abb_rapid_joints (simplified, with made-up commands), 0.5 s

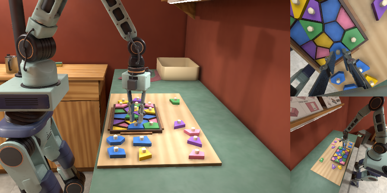R joints 27 27 18 125 -16 29 -63, 412 -75 69, 1 0 -100, 92 -39 1, 23. Torso joints 418. Base. Camera 386 -1007 477, 6 94 -32, 100 -6 2
MoveAbsJ [26.7,27.3,17.7,125.2,-16.4,29.2,-63.4], v10, fine, tool0;
g_MoveTo 22.9;
Set_torso [417.6];
Set_base [0.0,0.0,0.0];

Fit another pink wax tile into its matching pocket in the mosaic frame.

MoveAbsJ [33.1,32.6,19.1,108.8,-15.5,40.6,-74.2], v200, fine, tool0;
g_MoveTo 33.9;
